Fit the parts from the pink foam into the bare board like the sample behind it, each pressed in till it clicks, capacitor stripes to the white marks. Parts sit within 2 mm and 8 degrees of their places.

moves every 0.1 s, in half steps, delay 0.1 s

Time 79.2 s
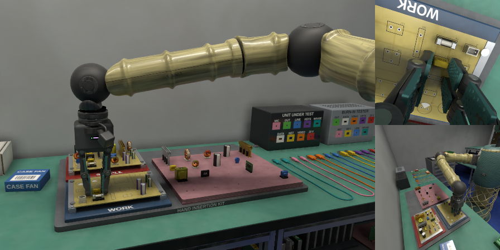C514 R450578415501600500406501465023e569499423

R500476500e503496500
R503456500
R512452508
R526458520
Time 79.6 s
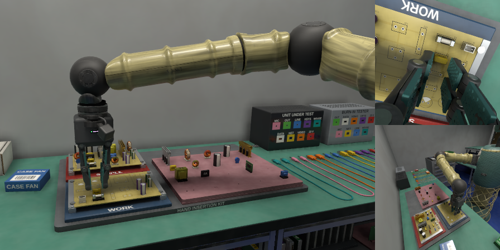C514 R451572415501600500406501465023e570497423

R550478541
R573494561500500500511
R591500575
R599498581
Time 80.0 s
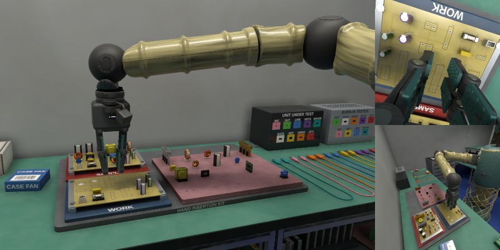C514 R463568425500600500406501465028e586496427

R600498582
R600500582
R601500584
R603500585e588516505
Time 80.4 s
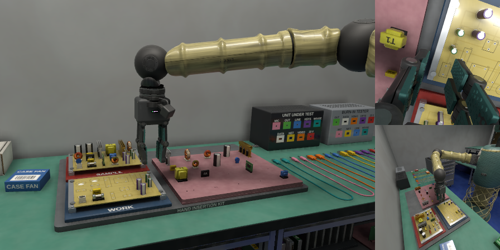C514 R485567443500600500406500465034e607497429

R601500584
R600500582
R600498582
R600498582
